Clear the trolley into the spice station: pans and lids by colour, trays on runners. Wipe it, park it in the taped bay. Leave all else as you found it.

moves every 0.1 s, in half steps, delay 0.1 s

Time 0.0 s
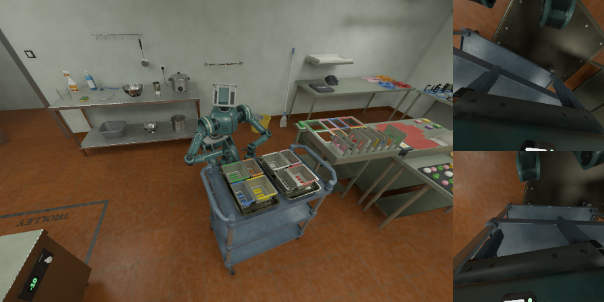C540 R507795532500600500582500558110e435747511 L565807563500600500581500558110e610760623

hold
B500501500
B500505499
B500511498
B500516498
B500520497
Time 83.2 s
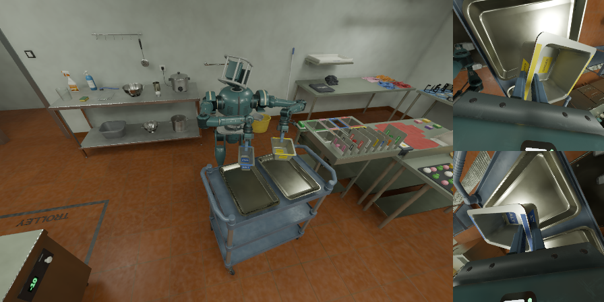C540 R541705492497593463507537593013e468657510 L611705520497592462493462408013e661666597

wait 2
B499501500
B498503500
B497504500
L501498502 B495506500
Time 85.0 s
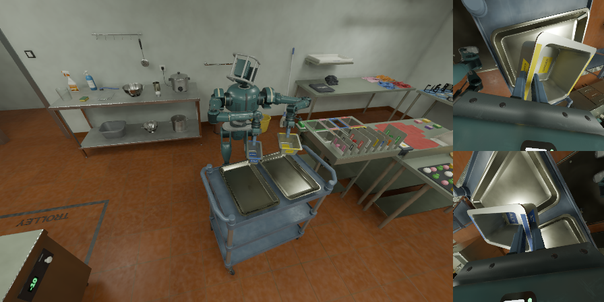C540 R559705510497593463507537592013e487657529 L629705538497592462493462408013e680666616

B480526499
B480527499
B478529500
B477529500
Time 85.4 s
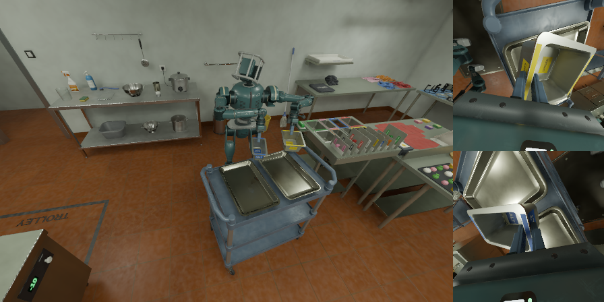C540 R568705519497593463507537592013e495657537 L638705547497592462493462408013e688666624

B476531499
B476532499
B475533500
B474534500
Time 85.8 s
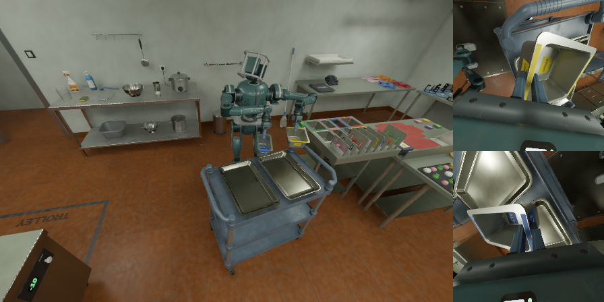C540 R580705531497593463508537592013e507657550 L650705559497592462493462408013e701666636

B473535499
B473535499
B473536500
B472537500
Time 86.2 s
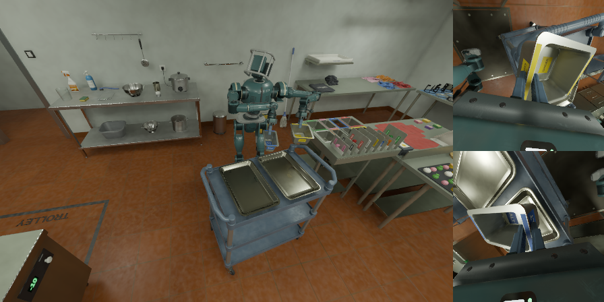C540 R594705545497593463508537592013e521657564 L664705573497592462492462408013e714666650

B471538499
B471538499
B471538500
B471539500
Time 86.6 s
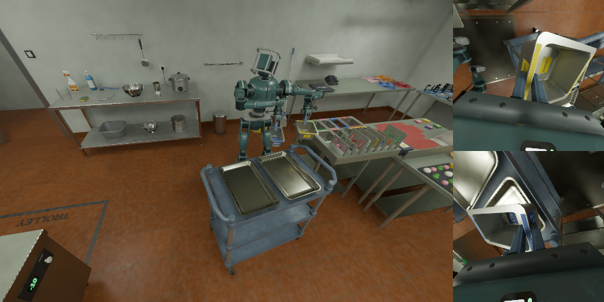C540 R609705560497593463508537592013e536657578 L679705588496592462492462408013e730666664

B470540499
B469540499
B469540500
B470539500
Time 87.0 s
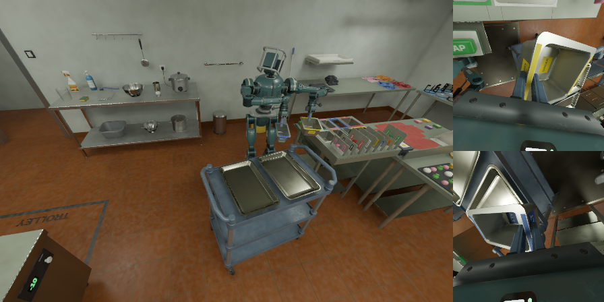C540 R627705577496593463508537592013e556657598 L697705605496592462492462408013e749666683

B470540499
B470540499
B470540499
B470539500
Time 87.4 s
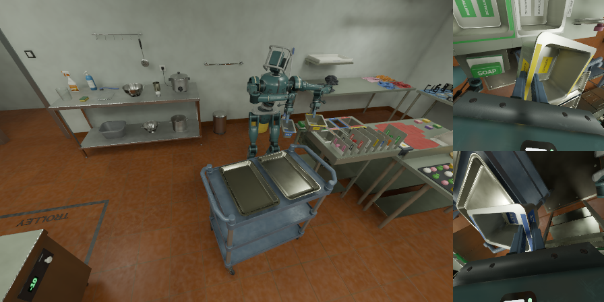C540 R641705591496593463508537592013e568657610 L711705618496592462492462408013e762666695

B469539500
B470540499
B470539499
B471538500
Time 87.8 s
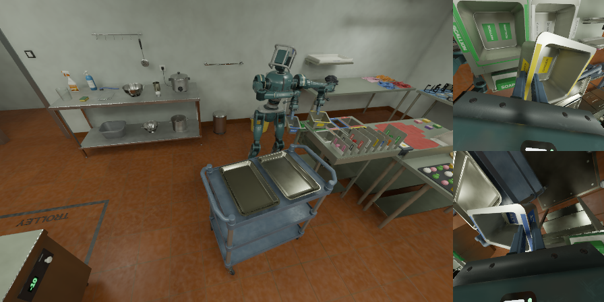C540 R658705608496593463508537592013e587657629 L728705636496592462492462408013e781666714

B471538500
B472537499
B473536499
B474535500
